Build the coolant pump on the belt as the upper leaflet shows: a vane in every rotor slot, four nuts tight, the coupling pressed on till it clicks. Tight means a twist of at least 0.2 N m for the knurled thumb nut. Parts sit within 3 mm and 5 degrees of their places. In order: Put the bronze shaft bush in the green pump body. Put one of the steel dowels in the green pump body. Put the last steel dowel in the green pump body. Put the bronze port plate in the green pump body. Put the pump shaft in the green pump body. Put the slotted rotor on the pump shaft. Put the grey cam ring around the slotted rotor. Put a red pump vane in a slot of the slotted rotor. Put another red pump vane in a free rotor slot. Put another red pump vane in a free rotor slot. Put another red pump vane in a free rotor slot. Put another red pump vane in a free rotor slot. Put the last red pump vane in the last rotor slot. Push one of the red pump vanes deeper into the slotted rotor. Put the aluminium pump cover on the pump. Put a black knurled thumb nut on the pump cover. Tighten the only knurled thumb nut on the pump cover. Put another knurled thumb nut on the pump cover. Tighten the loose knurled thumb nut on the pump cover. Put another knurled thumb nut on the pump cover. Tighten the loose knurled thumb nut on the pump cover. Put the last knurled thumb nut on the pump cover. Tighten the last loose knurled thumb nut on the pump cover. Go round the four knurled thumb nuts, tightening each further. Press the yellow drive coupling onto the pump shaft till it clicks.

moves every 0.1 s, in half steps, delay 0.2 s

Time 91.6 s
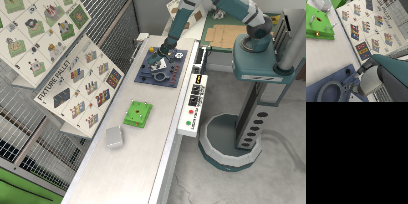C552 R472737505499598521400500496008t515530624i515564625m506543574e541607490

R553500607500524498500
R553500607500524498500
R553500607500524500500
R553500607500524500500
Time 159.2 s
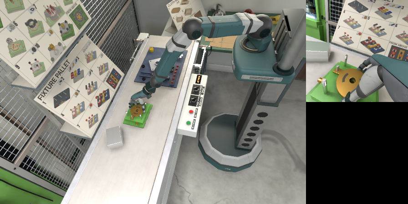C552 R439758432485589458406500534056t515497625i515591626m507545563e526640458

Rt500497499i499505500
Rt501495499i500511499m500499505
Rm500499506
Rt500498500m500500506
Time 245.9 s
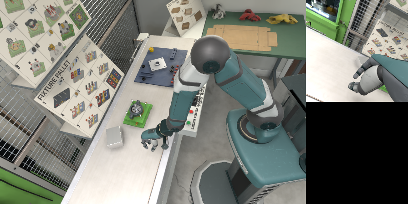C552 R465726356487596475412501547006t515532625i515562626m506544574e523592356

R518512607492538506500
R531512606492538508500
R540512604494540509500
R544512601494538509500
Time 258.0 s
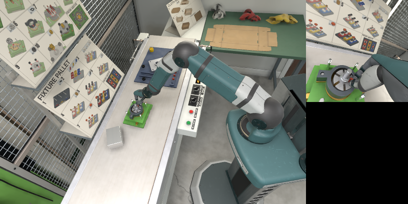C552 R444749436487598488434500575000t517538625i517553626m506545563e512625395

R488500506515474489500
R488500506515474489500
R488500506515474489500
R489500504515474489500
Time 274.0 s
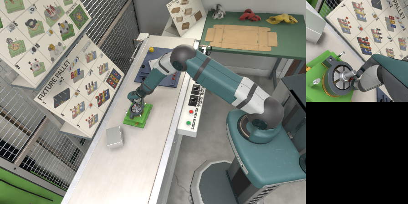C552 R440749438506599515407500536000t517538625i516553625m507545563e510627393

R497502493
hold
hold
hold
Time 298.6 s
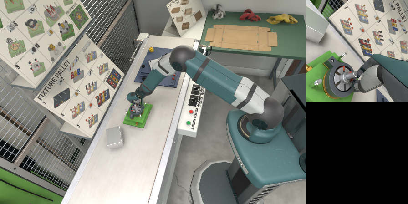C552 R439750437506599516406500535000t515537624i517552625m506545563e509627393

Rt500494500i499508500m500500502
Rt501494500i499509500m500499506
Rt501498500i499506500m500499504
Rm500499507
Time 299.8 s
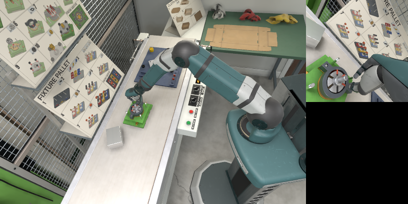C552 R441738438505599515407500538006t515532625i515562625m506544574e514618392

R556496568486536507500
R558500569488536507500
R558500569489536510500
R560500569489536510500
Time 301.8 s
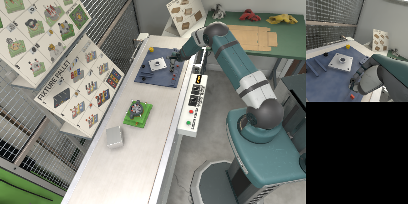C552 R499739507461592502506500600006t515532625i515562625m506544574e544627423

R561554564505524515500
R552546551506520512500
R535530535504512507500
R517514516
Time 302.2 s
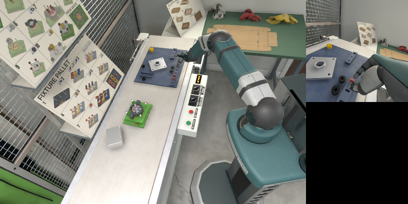C552 R512750522452587513527501596006t515532625i515562625m506544574e550642429

hold
hold
hold
R486506505
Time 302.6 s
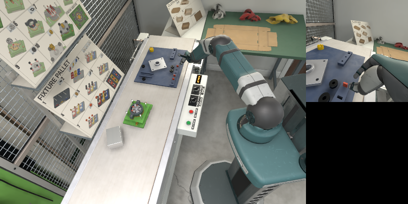C552 R516754527450585517532500595006t515532625i515562625m506544574e553648431

R473514510500496500500
R473526508
R483532504
R491530502
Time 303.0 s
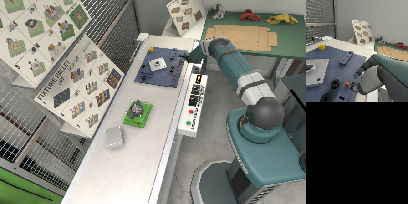C552 R513756529450585516531500595006t515532625i515562625m506544574e551653431

R498522501
R500514500
hold
hold
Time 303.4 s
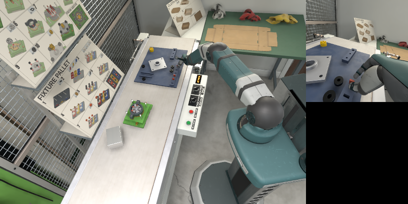C552 R511761529450585516530500595006t515532625i515562625m506544574e551658431

hold
Rt500506500i500496500
hold
Rt500506500i500495500
Rt500506500i501495500
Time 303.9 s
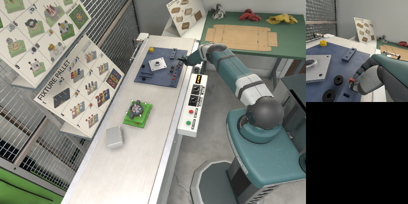C552 R511762529450585516531500595003t515534625i515560625m506544574e551658431

Rt500505500i501495500
Rt500501499i501495500
R500500500500500500500t500505498i500497499
Rt501510497i501493497m500500498
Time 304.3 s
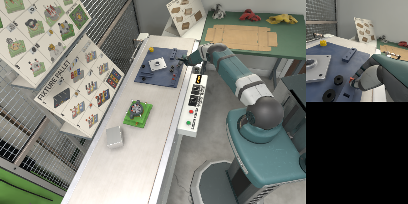C552 R511762529450585516531500595000t515539625i516556626m506544574e551658431

Rt502515495i502490495m500500497
Ri502489495m500500497
Rm500500497
R500488500m500500497
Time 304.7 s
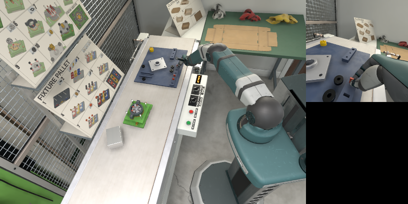C552 R511762529450585516530500595000t515540625i517555625m506544572e551658431

R500466500t501512496m500500497
R493444488500498500500m500500497
R477430468500494500500
R461428446500492500500m500500497
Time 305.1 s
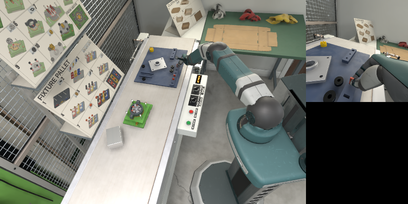C552 R511759529450585516531500595000t515541624i516555625m506544569e551655431

R452430433500490500500
R448436424498488500500
R443444419499486498500m500500497
R438454416499484498500
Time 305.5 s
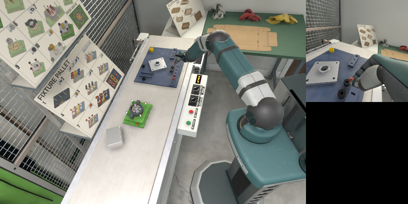C552 R503743517449585514525500597000t515540624i516555625m507544565e547632426

R434466413498484500500
R435480409498484500500
R433492406498482500500
R432496406500482500500
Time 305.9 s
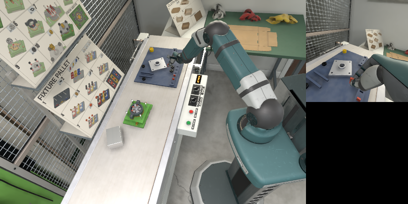C552 R492734500448585508515500599000t515540624i516555625m507544563e541620418

R432498406500482500500
R432500406498480500500
R432502406498480500500
R432500406500480500500
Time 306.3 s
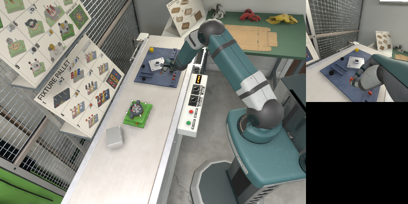C552 R480733483448585502504500600000t515540624i516555625m507544563e536617413

R433500406500480500500
R433500408500480500500
R433500406498480500500
R433500406498480500500
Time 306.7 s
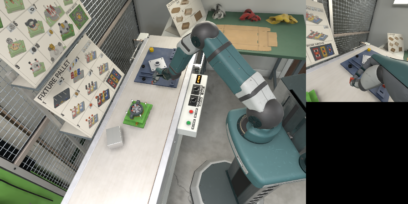C552 R466733462449586494488500599000t515540624i516555625m507544563e527613403

R433502406500478500500
R436514411500480500500
R444536421500482500500
R459554445500488500500
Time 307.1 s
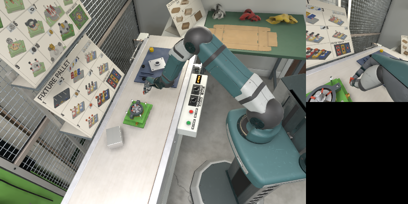C552 R453734443451586487473500596000t515540624i516555625m507544563e520613396

R480560473
R494546490
R500522498
R500506498500500500500
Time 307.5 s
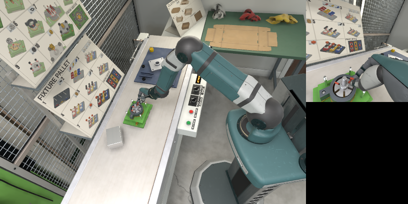C552 R446745434452586483466500594000t515540624i516555625m507544563e514622395

hold
hold
hold
R501504502
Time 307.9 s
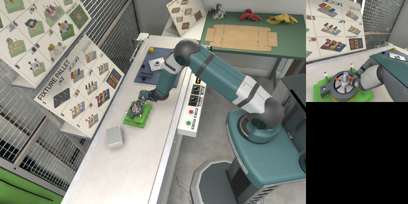C552 R446746433452586483466500594000t515540624i516555625m507544563e513622395

R503508503
R502508500
R500506498
R500504498
hold
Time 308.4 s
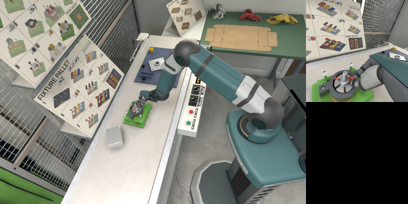C552 R446747434452586483466500594000t515540624i516555625m507544563e513623396

R500502502
R499502504
Rt503513496m500501500
hold
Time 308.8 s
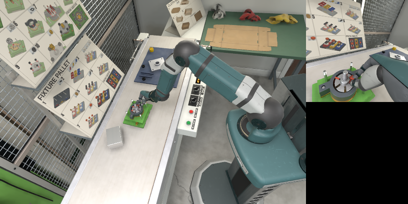C552 R446748434452586483466500594000t515540624i516555625m507544563e513624396

R500502498
R501502496
hold
hold
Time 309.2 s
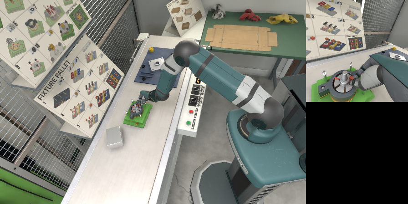C552 R446748434452586483466500594000t515541625i516555625m507545563e513624396

R500502502
R499502504
hold
hold
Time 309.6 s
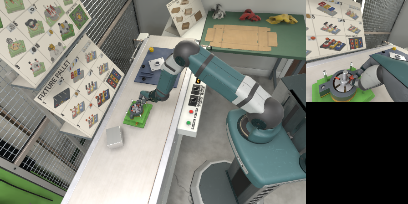C552 R446748434452586483466500594000t515541625i516555625m507545563e513624396

R500504500
R500504498
hold
R500506500
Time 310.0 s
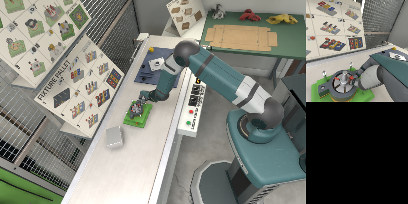C552 R446748434452586483466500594000t516541625i516555625m507545563e513624396

hold
hold
R500498500
R500492500
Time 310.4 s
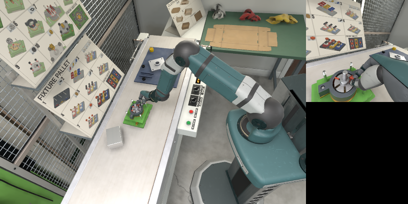C552 R446748434452586483466500594000t516541625i516555625m507545563e513624396

R500492500
hold
hold
hold
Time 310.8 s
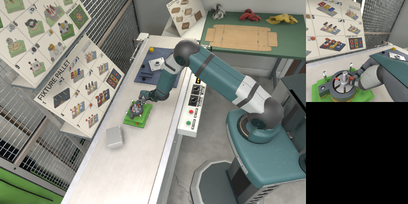C552 R446747434452586483466500594000t515541625i516555625m507545563e513623395

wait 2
R498502500
R499504498
R500506498
R500504498
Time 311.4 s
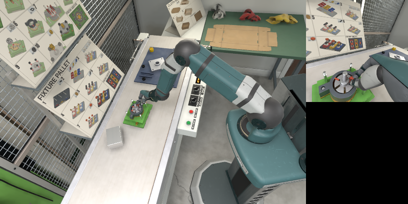C552 R446747434452586483466500594000t515541625i516555625m507545563e513623395

hold
R500502500
R500502502
hold
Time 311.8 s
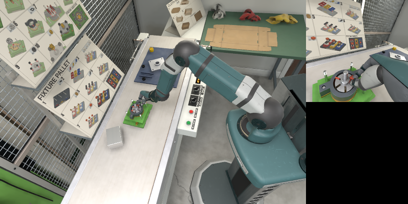C552 R446748433452586483466500594000t515541625i516555625m507545563e513624396

R500502502
hold
R500502498
R501502496
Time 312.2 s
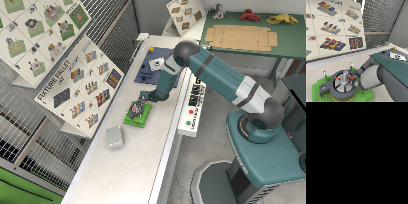C552 R446748434452586483466500594000t516541625i516555625m507545563e513624396

Rt501513495i502489496
R500502500
R500502502
R499502504
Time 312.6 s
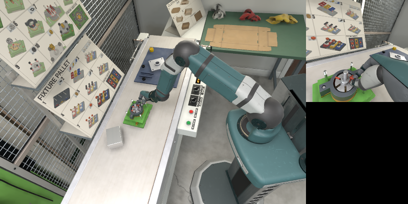C552 R446748433452586483466500594000t515541625i516555625m507545563e513624396

R499502504
hold
R500504500
R500504498
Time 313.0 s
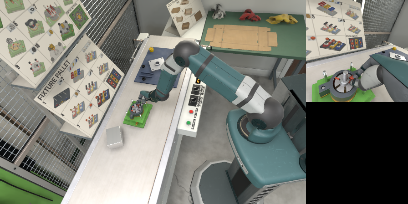C552 R446748434452586483466500594000t515541624i517555625m507545563e513624396

hold
R500506500
hold
hold
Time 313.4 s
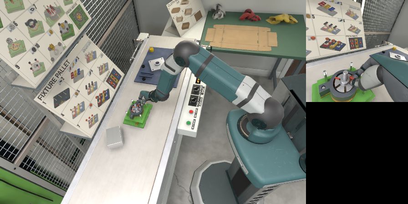C552 R446748434452586483466500594000t515541624i517555625m507545563e513624396

R500498500
R500492500
R500492500
hold
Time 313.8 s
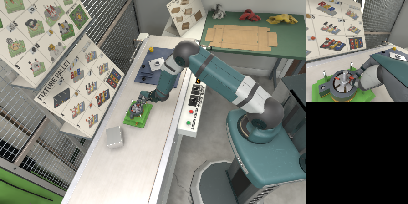C552 R446748434452586483466500594000t515541624i517556625m507545563e513624396

hold
hold
hold
hold
R500502500
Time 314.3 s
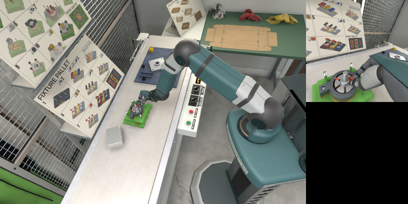C552 R446747434452586483466500594000t515541624i517556625m507545563e513623395

R500504500
R500504500
R500504498
hold
hold
